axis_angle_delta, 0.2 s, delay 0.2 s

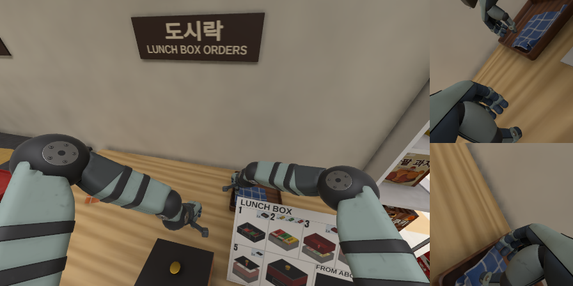R 634 -59 113, 0 0 -100, 98 18 0, 38, tips 13 14 104, 17 64 105, 3 65 106, -10 65 102. L 467 99 117, -1 0 -100, -98 17 1, 32, tips 12 -17 104, 18 -62 105, 4 -62 105, -11 -62 102. Base. Camera 144 4 696, 83 6 -56, 7 -100 0

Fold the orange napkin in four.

right position: 0.0 0.0 0.0; rotation: -0.99 -0.13 -0.08 0.1; gripper: 3.8; thumb: 0.0 -0.1 0.0; middle: 0.0 0.0 0.0
left position: 0.0 0.0 0.0; rotation: -0.32 -0.20 -0.93 0.1; gripper: 3.3; thumb: 0.0 0.1 0.0; index: 0.0 0.0 0.0; middle: 0.0 0.0 0.0; ring: 0.0 0.0 0.0
base: 0.1 8.4 -1.2
